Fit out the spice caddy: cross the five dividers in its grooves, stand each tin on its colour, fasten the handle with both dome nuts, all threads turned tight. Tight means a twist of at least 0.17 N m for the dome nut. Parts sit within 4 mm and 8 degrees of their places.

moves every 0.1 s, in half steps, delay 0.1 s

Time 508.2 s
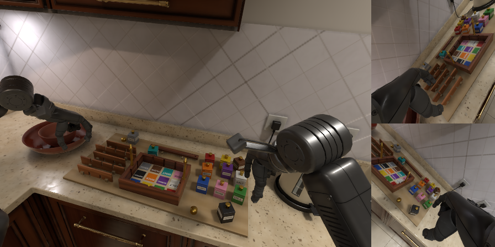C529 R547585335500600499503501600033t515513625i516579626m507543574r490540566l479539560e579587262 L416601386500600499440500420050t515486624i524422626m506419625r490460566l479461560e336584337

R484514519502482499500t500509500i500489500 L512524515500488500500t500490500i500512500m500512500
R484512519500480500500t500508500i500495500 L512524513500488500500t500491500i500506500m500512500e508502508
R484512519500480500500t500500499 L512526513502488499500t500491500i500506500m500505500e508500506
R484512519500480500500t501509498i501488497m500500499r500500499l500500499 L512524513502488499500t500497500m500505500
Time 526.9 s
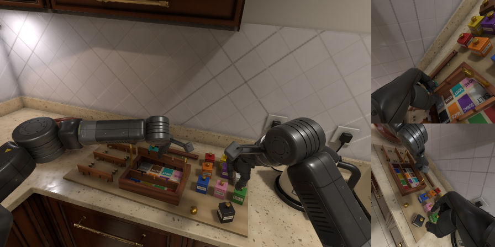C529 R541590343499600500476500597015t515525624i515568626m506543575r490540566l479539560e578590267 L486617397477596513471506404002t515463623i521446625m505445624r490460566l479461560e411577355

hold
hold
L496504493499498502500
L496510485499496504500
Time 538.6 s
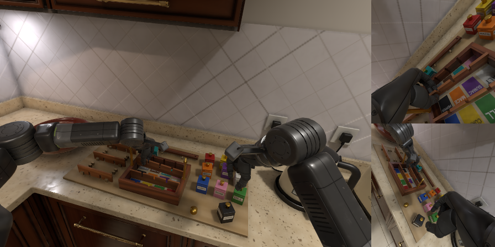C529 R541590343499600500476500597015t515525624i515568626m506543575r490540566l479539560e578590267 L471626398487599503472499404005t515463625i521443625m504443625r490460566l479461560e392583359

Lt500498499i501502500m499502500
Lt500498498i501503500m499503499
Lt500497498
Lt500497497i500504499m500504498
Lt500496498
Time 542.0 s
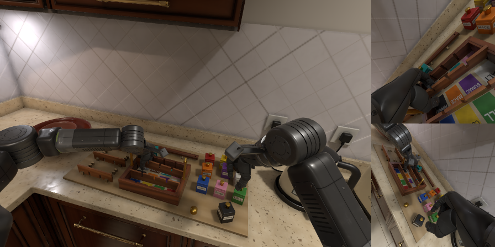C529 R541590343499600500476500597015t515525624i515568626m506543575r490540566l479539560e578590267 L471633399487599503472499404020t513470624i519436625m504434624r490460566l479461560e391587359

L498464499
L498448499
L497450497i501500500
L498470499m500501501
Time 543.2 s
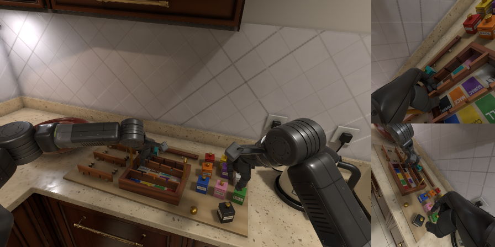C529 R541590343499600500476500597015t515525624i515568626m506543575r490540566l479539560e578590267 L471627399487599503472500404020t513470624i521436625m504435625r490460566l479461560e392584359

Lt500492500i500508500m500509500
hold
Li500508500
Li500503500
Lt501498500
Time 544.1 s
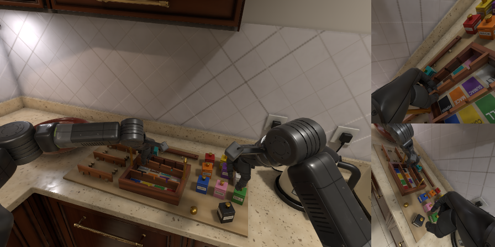C529 R541590343499600500476500597015t515525624i515568626m506543575r490540566l479539560e578590267 L471627399487599503472500404003t514462625i521444626m504443626r490460566l479461560e392584359

hold
Li500504498m500503499
Lt501495498i501504498m501504499
hold
L498500499
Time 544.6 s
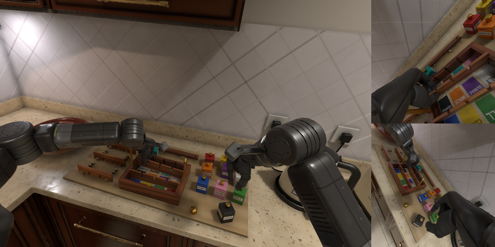C529 R541590343499600500476500597015t515525624i515568626m506543575r490540566l479539560e578590267 L471627399487599503472499404003t514462624i521445625m504445625r490460566l479461560e392584359

L497504497
L497508497
L498512499
L498514499
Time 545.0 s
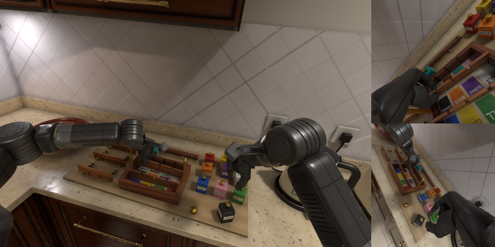C529 R541590343499600500476500597015t515525624i515568626m506543575r490540566l479539560e578590267 L471628399487599504473500404002t514462624i522445625m505445626r490460566l479461560e391584359

L498514499
L497514497
L497514497
L497514497
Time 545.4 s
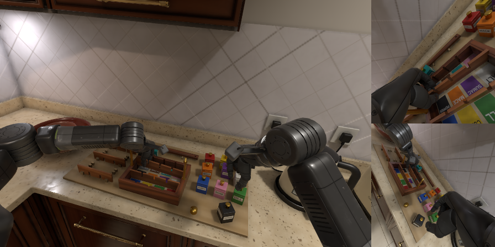C529 R541590343499600500476500597015t515525624i515568626m506543575r490540566l479539560e578590267 L471630399487599504473500404002t514462624i522445625m505445626r490460566l479461560e391586359

L497516497
L497512497
hold
L498500499
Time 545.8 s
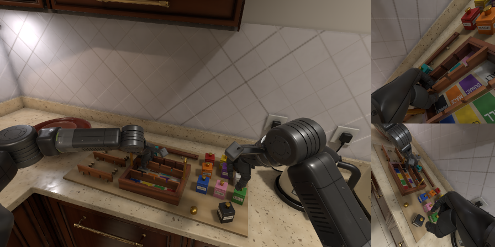C529 R541590343499600500476500597015t515525624i515568626m506543575r490540566l479539560e578590267 L471633399487599503472500404002t514462624i522445625m505445626r490460566l479461560e391587359

hold
hold
Lt499512500i500492500m500491500
Lt498517498i499492500m501491499
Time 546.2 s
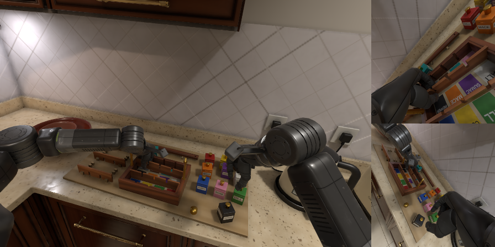C529 R541590343499600500476500597015t515525624i515568626m506543575r490540566l479539560e578590267 L471633399487599503472500404005t514463624i522444625m505444626r490460566l479461560e391587359

Lt499516498i498492500m501491499
Lt499506500i500492500m500495500
Lt500497501i500497500m499498500
Lt500494502m499500501
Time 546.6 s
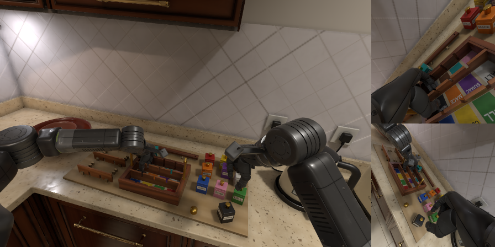C529 R541590343499600500476500597015t515525624i515568626m506543575r490540566l479539560e578590267 L471633399487599503472499404028t513477623i521433625m505434625r490460566l479461560e391587359

Lt501494501i500502501
hold
hold
hold
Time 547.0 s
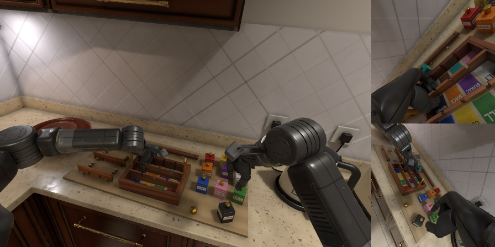C529 R541590343499600500476500597015t515525624i515568626m506543575r490540566l479539560e578590267 L471633399487599503472500404020t514471624i521435626m505435626r490460566l479461560e391587359

hold
L498480499
L498462499
L498448499
L497452497
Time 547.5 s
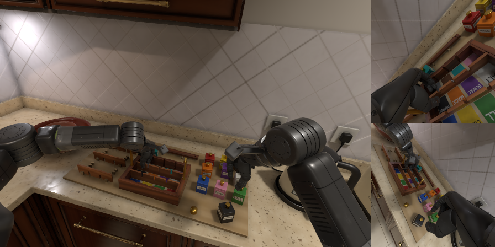C529 R541590343499600500476500597015t515525624i515568626m506543575r490540566l479539560e578590267 L471627399487599503472500404020t514471624i521435626m505435626r490460566l479461560e392584359

L496470499
L496492501
L496514501
L498522499
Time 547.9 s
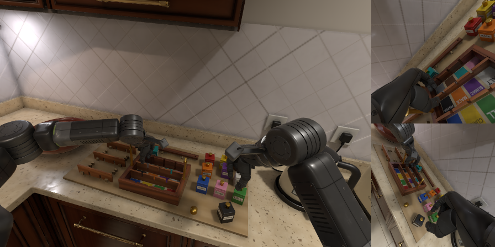C529 R541590343499600500476500597015t515525624i515568626m506543575r490540566l479539560e578590267 L470625399487599503472499404020t514471624i521435626m505435626r490460566l479461560e392583359

L498516499
L498504499502500499500
hold
hold
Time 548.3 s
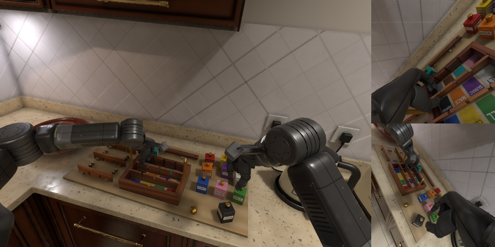C529 R541590343499600500476500597015t515525624i515568626m506543575r490540566l479539560e578590267 L471627399487599504472500404020t514471624i521435626m505435626r490460566l479461560e391585359

hold
Lt501491500i500508500m499509500
hold
Li500508500
hold
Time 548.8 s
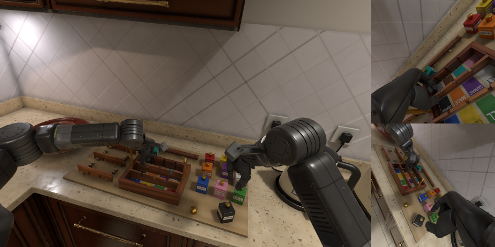C529 R541590343499600500476500597015t515525624i515568626m506543575r490540566l479539560e578590267 L470627399487599504472500404006t515463624i521442626m504443626r490460566l479461560e391585359

hold
hold
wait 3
L498502499
L498508499
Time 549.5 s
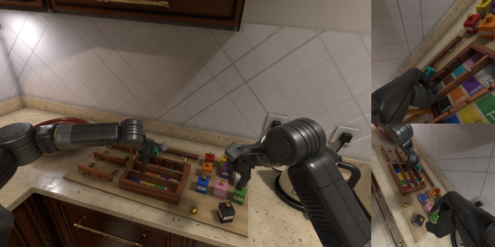C529 R541590343499600500476500597015t515525624i515568626m506543575r490540566l479539560e578590267 L471627399487599504472500404003t515462624i521445626m504444626r490460566l479461560e391585359

L498512499e500500500
L498512499
L496512499
L498512499i500500499
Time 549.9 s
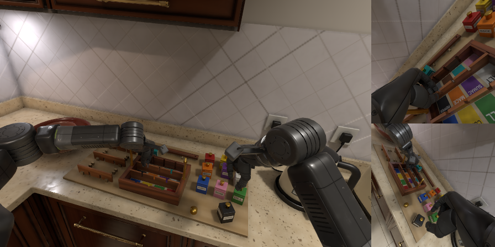C529 R541590343499600500476500597015t515525624i515568626m506543575r490540566l479539560e578590268 L471630399487599504472500404004t514463625i521444626m504444626r490460566l479461560e391585359

L498512499i501499499m501501499
L498512499t500498499i501498499
Lt500497499i501500499m501502498
Lt500496499i500501500m501503499
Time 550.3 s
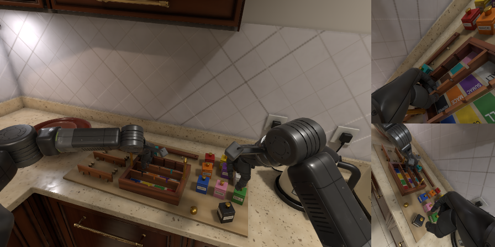C529 R541590343499600500476500597015t515525624i515568626m506543575r490540566l479539560e578590268 L470633399487599504472500404004t514462624i522443625m504444625r490460566l479461560e391587359

Lm500503499
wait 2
Lt498513499i500492500m501491499
Lt499515498m502491499
Lt499516498i500492500m502491499
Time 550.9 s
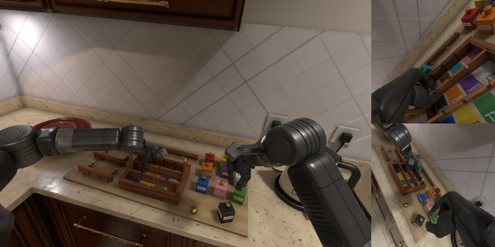C529 R541590343499600500476500597015t515525624i515568626m506543575r490540566l479539560e578590268 L470633399487599504472500404012t514467624i522440625m505441624r490460566l479461560e391587359

Lt500505500m500495501
Lt500497501i500499500m498499501
Lt500494501
Lt500495501i499501500
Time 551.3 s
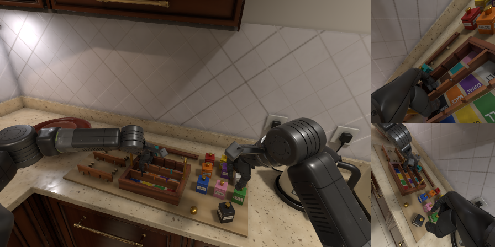C529 R541590343499600500476500597015t515525624i515568626m506543575r490540566l479539560e578590268 L470633399487599504472500404025t513475624i522435625m505434625r490460566l479461560e391587359

hold
Lm500501500
hold
hold
hold
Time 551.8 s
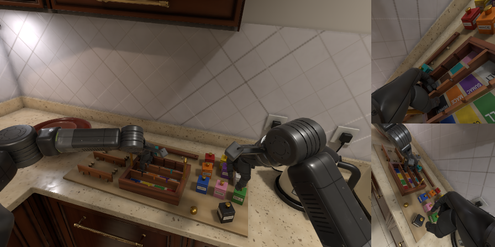C529 R541590343499600500476500597015t515525624i515568626m506543575r490540566l479539560e578590268 L470633399487599504472500404021t513471624i521435625m504435625r490460566l479461560e391587359

L498476499t502499500i503500500m502500500
L497454503
L489442528499500498500
L475452556499500496500
L459470581498500494500
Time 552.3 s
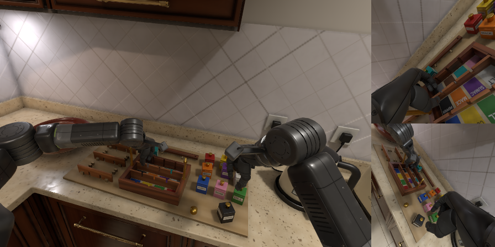C529 R541590343499600500476500597015t515525624i515568626m506543575r490540566l479539560e578590268 L469624402487599504472500404020t515470624i524436625m506435625r490460566l479461560e391583359

L446486593498502492500e473502499
L426500581498502492500e456510499
L409500561497500490500e437510496
L396504523497500490500
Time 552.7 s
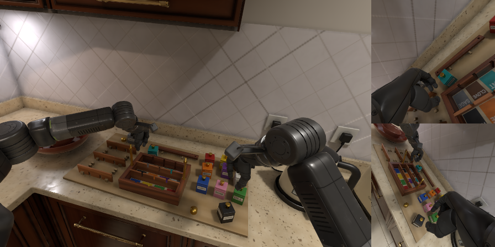C529 R541591343499600500476500597015t515525624i515568626m506543575r490540566l479539560e578590267 L458622419492600502472499404020t515470624i524436625m506435625r490460566l479461560e382585358

L392500489499500490500
L394506458500502492500
L403506445498500492500
L432526452
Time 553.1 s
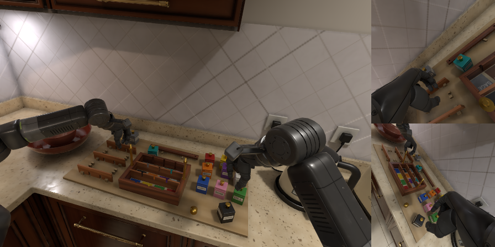C529 R540590343499600500476500597015t515525624i515568626m506543575r490540566l479539560e578590267 L437623416499600501471501404020t515470624i524436625m506435625r490460566l479461560e359588353

L458548467498500499500
L483554484e477518490
L494544493
L499522498
